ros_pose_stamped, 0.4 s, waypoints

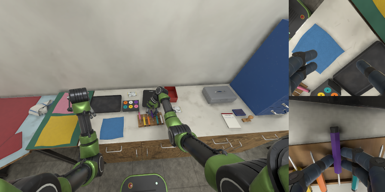R 599 -105 873, -22 -2 -98, 6 -100 0, 10, tips 0 -13 145, 12 14 146, -12 13 146. L 528 333 1069, -1 0 -100, 75 66 0, 66, tips 0 42 145, 12 -41 146, -12 -41 146. Base. Camera 112 -5 1690, 65 -4 -76, -7 -100 0
right_pose: {position: {x: 0.5995, y: -0.1054, z: 0.8732}, orientation: {x: 0.993, y: 0.032, z: -0.111, w: 0.005}}
right_gripper: {position: 0.0098}
right_thumb: {thumb_x: 0.0000, thumb_y: -0.0133, thumb_z: 0.1450}
right_index: {index_x: 0.0115, index_y: 0.0140, index_z: 0.1461}
right_middle: {middle_x: -0.0115, middle_y: 0.0131, middle_z: 0.1462}
left_pose: {position: {x: 0.5279, y: 0.3328, z: 1.0690}, orientation: {x: -0.413, y: -0.911, z: 0.001, w: 0.004}}
left_gripper: {position: 0.0657}
left_thumb: {thumb_x: 0.0000, thumb_y: 0.0421, thumb_z: 0.1451}
left_index: {index_x: 0.0115, index_y: -0.0407, index_z: 0.1465}
left_middle: {middle_x: -0.0115, middle_y: -0.0407, middle_z: 0.1465}
base: {forward: 0.0000, left: 0.0000, turn_left: 0.000}

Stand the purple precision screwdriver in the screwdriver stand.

right_pose: {position: {x: 0.5999, y: -0.1048, z: 0.8852}, orientation: {x: 0.995, y: 0.037, z: -0.097, w: 0.003}}
right_gripper: {position: 0.0000}
right_thumb: {thumb_x: 0.0000, thumb_y: -0.0055, thumb_z: 0.1421}
right_index: {index_x: 0.0115, index_y: 0.0074, index_z: 0.1435}
right_middle: {middle_x: -0.0115, middle_y: 0.0069, middle_z: 0.1437}
left_pose: {position: {x: 0.5280, y: 0.3327, z: 1.0690}, orientation: {x: -0.413, y: -0.911, z: 0.001, w: 0.004}}
left_gripper: {position: 0.0659}
left_thumb: {thumb_x: 0.0000, thumb_y: 0.0423, thumb_z: 0.1451}
left_index: {index_x: 0.0115, index_y: -0.0411, index_z: 0.1465}
left_middle: {middle_x: -0.0115, middle_y: -0.0411, middle_z: 0.1465}
base: {forward: 0.0000, left: 0.0001, turn_left: 0.000}
